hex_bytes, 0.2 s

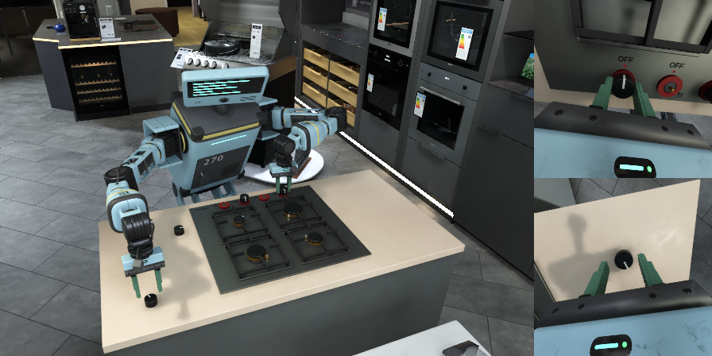R -351 886 900, 7 98 -18, -91 -1 -41, 51. L 68 908 1516, 0 100 -1, -97 0 -24, 35. Base. Camera 1812, 0 49 87, 100 0 0

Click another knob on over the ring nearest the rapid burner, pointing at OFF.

80080080080080080088C8008007CD800800800CA3800800800
